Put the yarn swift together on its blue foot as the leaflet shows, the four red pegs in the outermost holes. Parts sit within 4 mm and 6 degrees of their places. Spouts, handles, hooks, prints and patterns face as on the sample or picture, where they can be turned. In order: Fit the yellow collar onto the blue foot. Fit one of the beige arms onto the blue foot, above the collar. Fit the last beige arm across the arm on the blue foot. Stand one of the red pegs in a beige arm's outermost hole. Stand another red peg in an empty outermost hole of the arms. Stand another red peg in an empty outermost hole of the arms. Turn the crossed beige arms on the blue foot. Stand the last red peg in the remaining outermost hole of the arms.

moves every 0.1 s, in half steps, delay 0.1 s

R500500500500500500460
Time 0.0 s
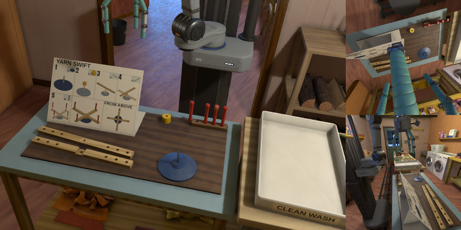C536 R470605505500599487596504527128e518544548

R506508494498496501460
R515522486495488503460
R526536477491480508460
R537546468487474510460
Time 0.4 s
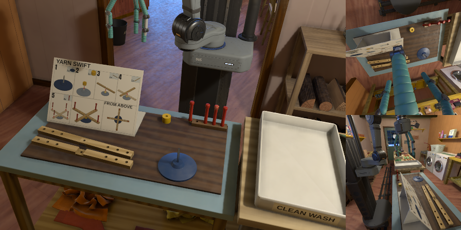C536 R472609503499599484594506533110e519544549

R544554464487470510460
R545560466488468512460
R543560471486468511467
R542560477486468511500
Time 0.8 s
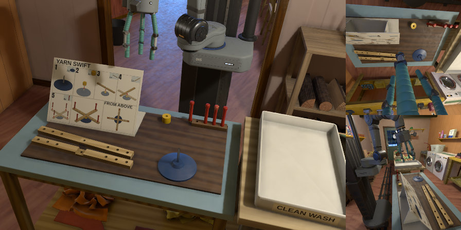C536 R482621495496597474583517553074e529544552

R539556483486468511500
R538556489487468510500
R536554497487468510500
R533552504486466511500
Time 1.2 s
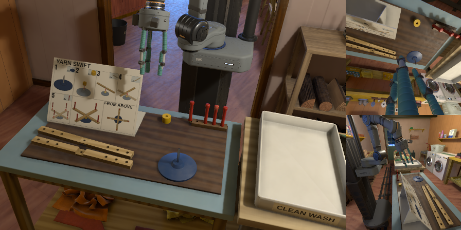C536 R491634492496593463567530568055e534544557

R524542509489474509500e503502512
R512526509493484504500e519500481
R509516504497490502500e531498458
R508514502499492503500e532496445
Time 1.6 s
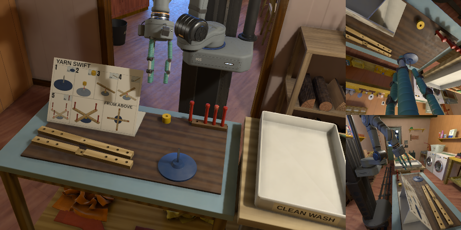C536 R495642494498590456553539576055e536545558

R508512505498492504500e527494441
R508512509498490504500e519496454
R506514510498490504500e507498473
R506516510498490504500e500500481
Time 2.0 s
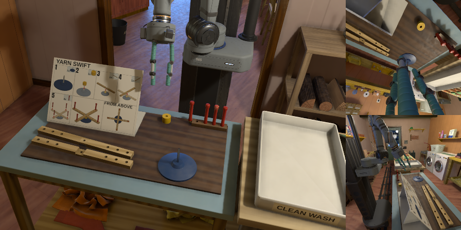C536 R497645494499588453546542578055e541544547

R509522515496486505500e494500478
R512528521492482507500e485500479
R516534526491480508500e474504488
R518546534492474510500e455512499
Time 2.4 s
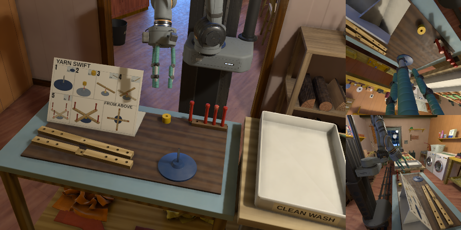C536 R500650498502586448535548580055e540544543

R519556540490470511500e436518511
R518562538488468512500e427532526
R516564535488468512500e427542535
R515566528490468511500e433556536
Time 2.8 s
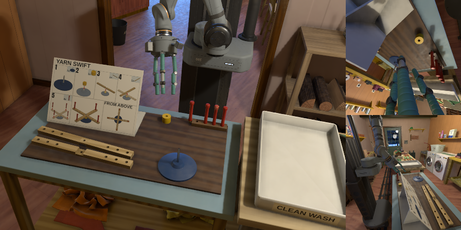C536 R504662505508580441513558580055e526548545

R511568522490468511500e441562534
R509570515488468512500e440568532
R507568512490470511500e438570526
R504556507492474510500e445556517
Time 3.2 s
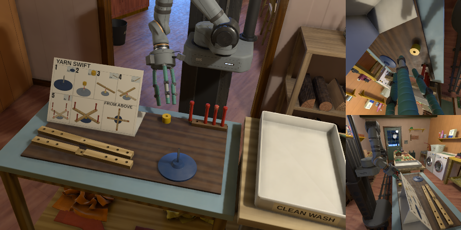C536 R506677510517575436489566574055e511563554

R502540503495482508500e463536508
R501520502e480516503
R500504500501498502500e496500498
hold
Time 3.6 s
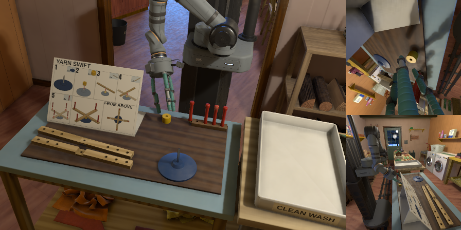C536 R507684510521573435478568570055e502572556

R500500500
R500504500
R502520499
R503534501499500498500
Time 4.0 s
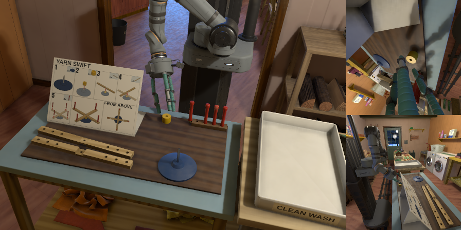C536 R507685510521573435478568570055e502572556

R503540501
R500536500
R500520500
hold
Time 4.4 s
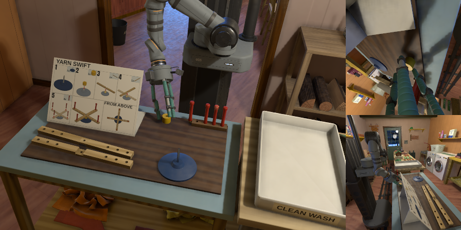C536 R507693510522573435479569569055e497580557

hold
R500500500500500500476
R500500500
hold
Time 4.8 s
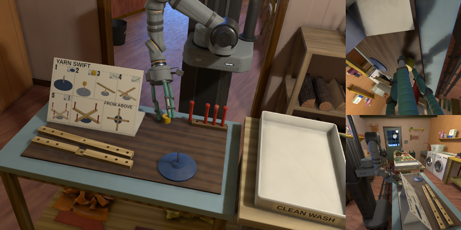C536 R507693510522573435479569570051e497580557

hold
hold
hold
hold
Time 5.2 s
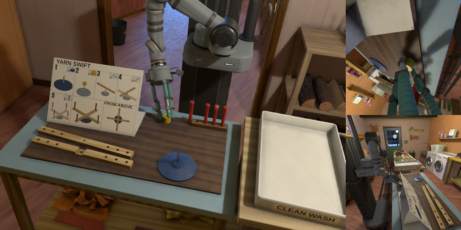C536 R507693510522573435479569570041e497580557

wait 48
R502486496
R504472488500502500500
R517464466500504500500
R527462441500506500500
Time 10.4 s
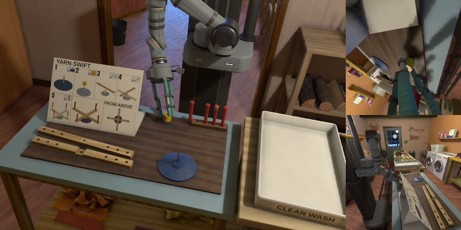C536 R508689508521573435479568570041e499577556

R537462422498506501500
R543462409498506501500
R540462403497506499500
R531464401497506499500
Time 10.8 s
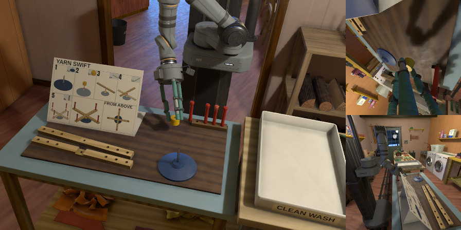C536 R516681490518574435482568571041e511569543

R519464400497508499500
R509462396498508501500
R499464395498508501500
R492464395497508499500
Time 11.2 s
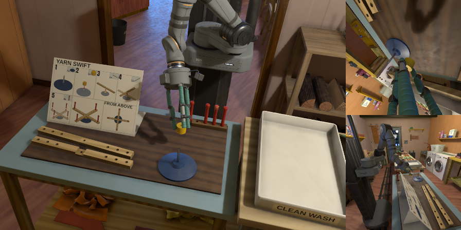C536 R521673468514574434486568572041e525563528

R486468401497508499500
R485476411498506501500
R487488436498506501500
R491498461498506501500
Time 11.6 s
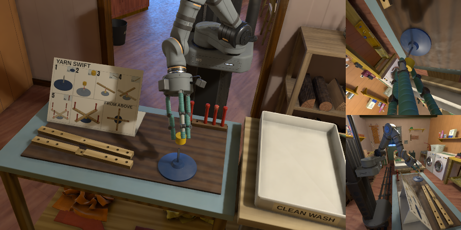C536 R519668448512574433489568573041e532562518

R492502484
R497502495498502501500
hold
hold
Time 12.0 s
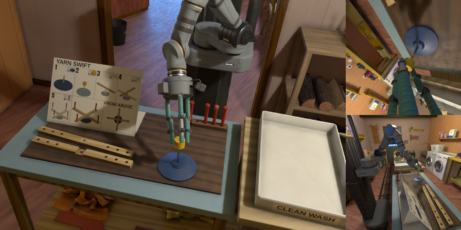C536 R518668444510573432491568572041e533563515

hold
hold
R498500501
hold
R498500501
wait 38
R499506503
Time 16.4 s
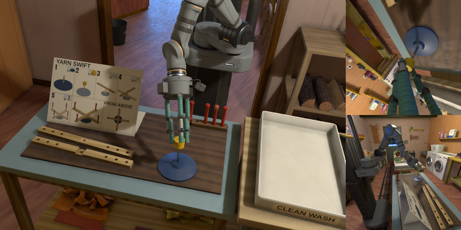C536 R517668444509573432491568572041e533563515

R500514504501500497500
R501520502
R500522500
R500522500
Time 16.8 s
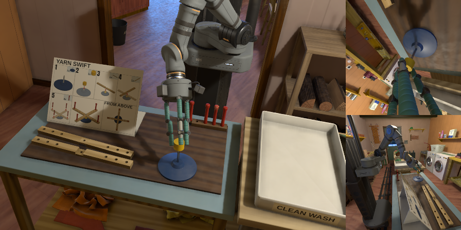C536 R517671445510573432492568573041e531565514

R501526502
R500538500
R500550500
R498550501
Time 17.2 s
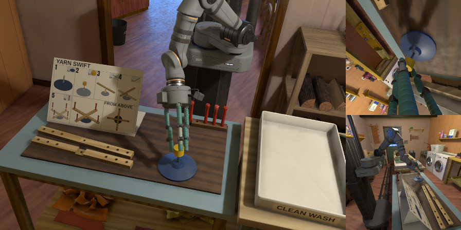C536 R518679445511573432492568572041e529570512

R498540501
R498528501
R498518501
R498508501
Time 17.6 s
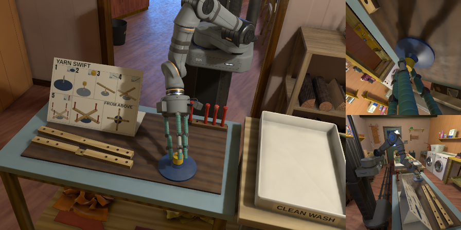C536 R518687445511573432492568572041e526578510

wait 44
R500500500500500500500
hold
hold
hold
R500500500500500500513
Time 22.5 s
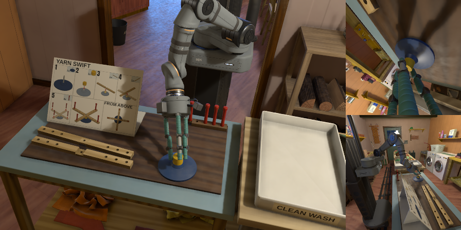C536 R518687445510573432492569572041e526578510

hold
hold
hold
R500500500
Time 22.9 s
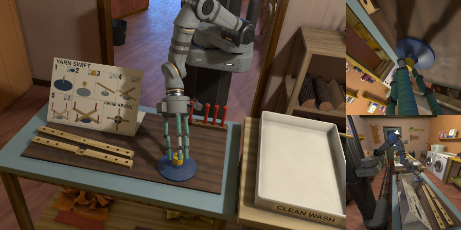C536 R518687445510573432492569572054e526578510

R500488500
R500472500
R501454502
R500438500
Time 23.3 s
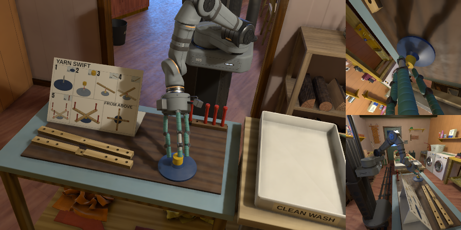C536 R518683445510573432492569572054e527576511

R494432501
R487432506502500499503
R470444511508506498500
R453458519519514496500
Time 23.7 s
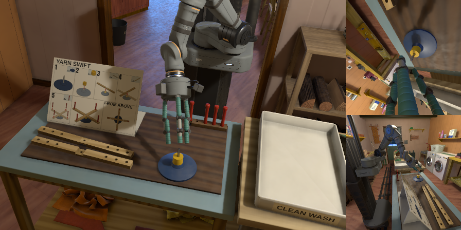C536 R516668446510574433492568573057e531564515

R437474524525518494500
R424486530526520493500
R420490530526520493500
R423490531525520494500
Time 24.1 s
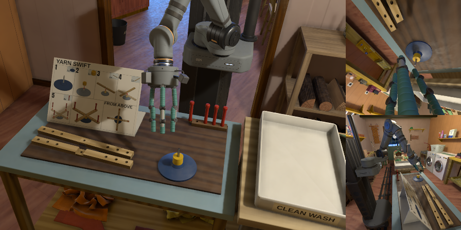C536 R501663452504585447505553585057e527556517

R437490524520518497500
R458494519515514498500
R478498511
R493500504
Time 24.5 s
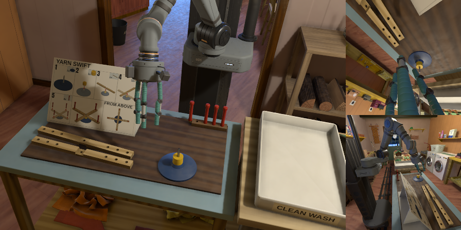C536 R489661456501591459516541590057e520554518

hold
hold
hold
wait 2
R502500499502500499500
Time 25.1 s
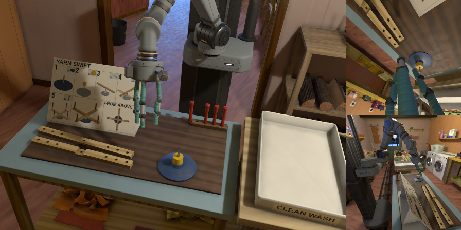C536 R488661457501591459517541590057e520554518

hold
hold
hold
hold
B500493507
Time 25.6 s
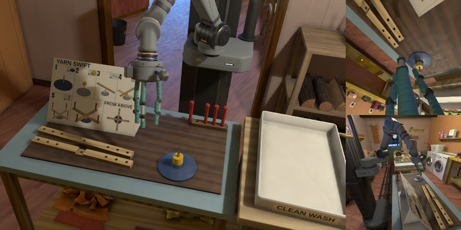C536 R489661457501591459517540590057e520554517

B500479522
B500463538
B499453548
B497449552
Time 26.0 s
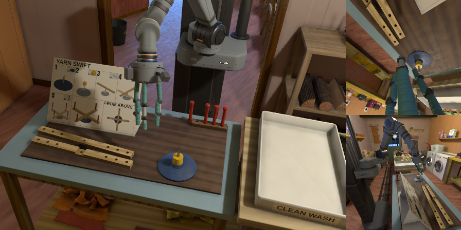C536 R490661454504591460509540591057e517554517

B495454548
B495465538
B497481521
hold
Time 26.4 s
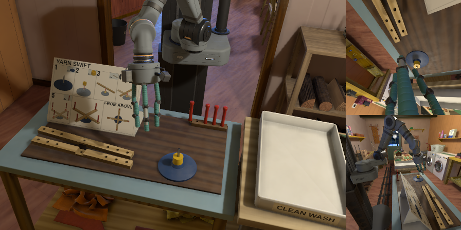C536 R490661453510591461497540592057e509554519

hold
hold
hold
hold
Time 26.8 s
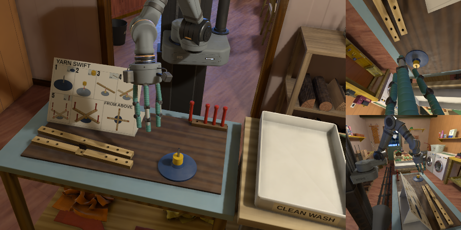C536 R491661453510591461497540592057e509554519

hold
hold
R482506504503502501500
R462514507506504500500
R437524509510508499500
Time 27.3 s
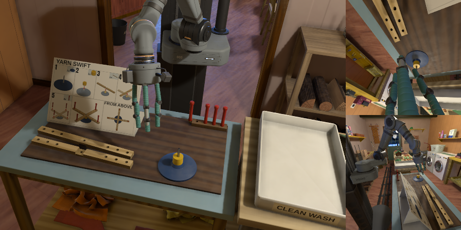C536 R490662453509592461497539592057e508555518

R417530511513512500500
R403534514515512501500
R400536515515512501500
R400536515515512501500
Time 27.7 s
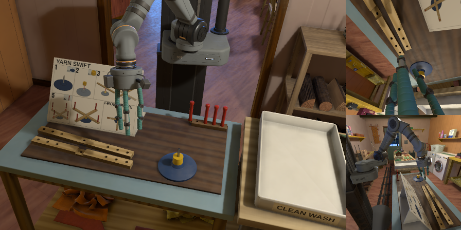C536 R473668455507595470504530595057e496560514

R400536515516514503500
R400536517516514503500
R400536517515512501500
R400536515513510502500
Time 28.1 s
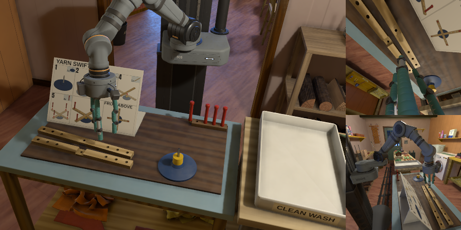C536 R451676459504598482514518597057e480570509

R401538515511510502500
R407538513511510502500
R415536512511510502500
R437532509511512502500
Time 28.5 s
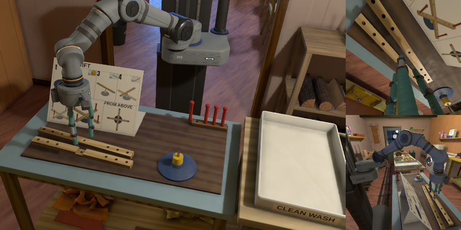C536 R429684462502600492521507597057e465584506

R461524505510510503500
R484512501505506502500
hold
hold
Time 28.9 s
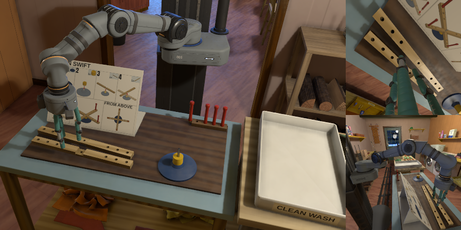C536 R420690464501600500528500596057e457595504

hold
hold
R501500497
R501500497
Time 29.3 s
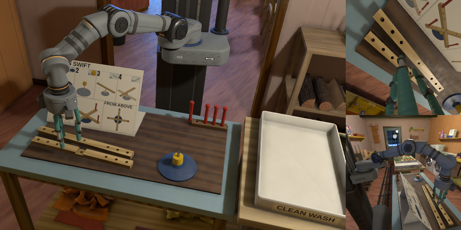C536 R420690464501600500528500596057e458595504

hold
hold
R497516499
R496534499
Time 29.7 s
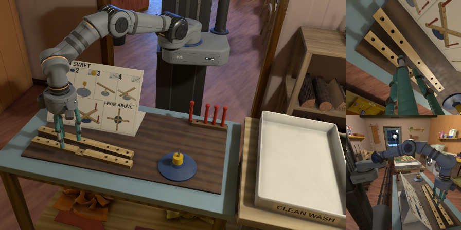C536 R420690464501600499528500596057e458595504

R496540499
R498534501500500500500
R500518500
R500506500
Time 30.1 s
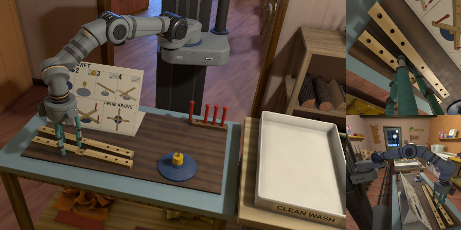C536 R419698464501600500528500596057e456600503

hold
R500500500500500500475
hold
hold
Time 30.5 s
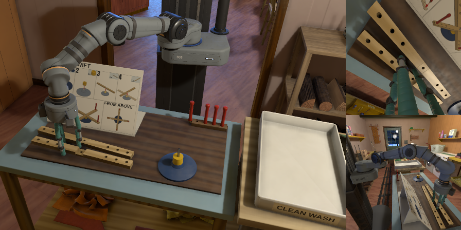C536 R419698464501600500528500596054e456601503

hold
hold
hold
hold
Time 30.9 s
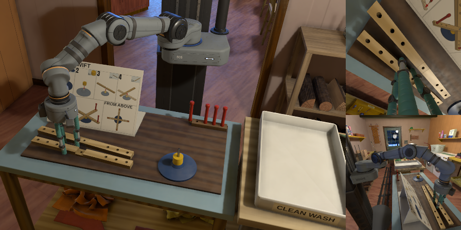C536 R419698464501600500528500596043e456601503

hold
hold
hold
R499500503
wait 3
R504482499
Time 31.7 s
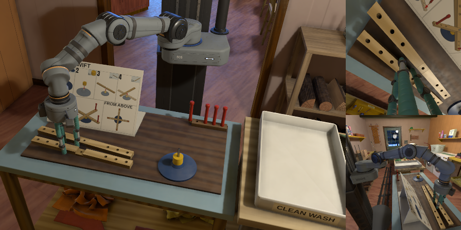C536 R419698464501600500528500596043e456600503

R509466497500498500500
R525458492500486500500
R540460488500474500500
R559462480500466500500
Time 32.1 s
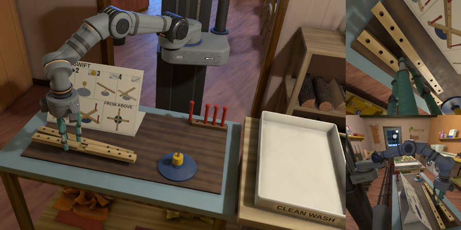C536 R423691463501600499521500598043e459595503

R574466475501464497500
R584472473502466499500
R586476473500466500500
R586478473499466498500
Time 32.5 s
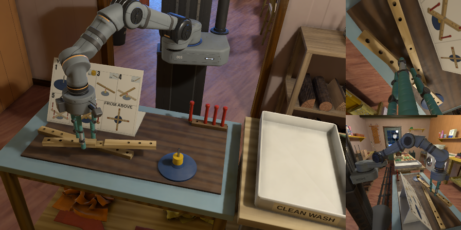C536 R439684457500600500494500600043e469585500

R580480475501464497500
R578482475501464497500
R578480473500464500500
R578480473500464500500
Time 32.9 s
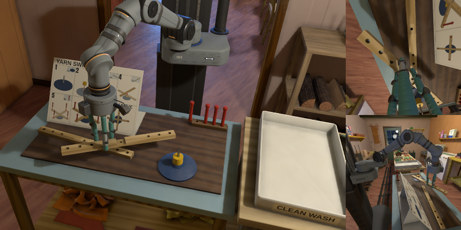C536 R457680452501600500467500594043e481579497

R578480475501464497500
R578482475501464497500
R578482475499464498500
R578480475500464500500
